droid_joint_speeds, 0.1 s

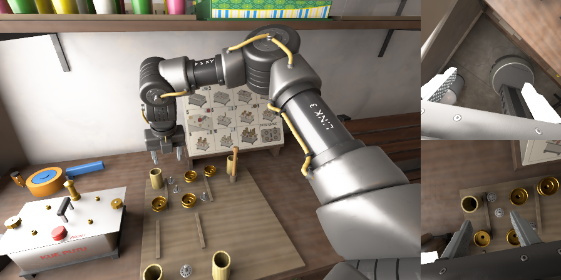R joints 119 22 -118 90 -71 11 -6, 624 -224 157, 26 -8 -96, -30 -96 0, 64. L joints -9 135 30 126 -72 44 155, 361 396 281, 0 0 -100, 10 -99 0, 110. Torso joints 603. Base. Head -34 32. Camera 124 -51 541, 70 -48 -53, -56 -83 0

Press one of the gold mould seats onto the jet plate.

[-0.06, 0.42, -0.10, 0.06, -0.09, -0.17, 0.18, 0.42, -0.01, 0.00, 0.00, -0.01, 0.00, 0.00, -0.01, 0.00, -0.001, 0.000, 0.000, 0.00, 0.00, 0.00]
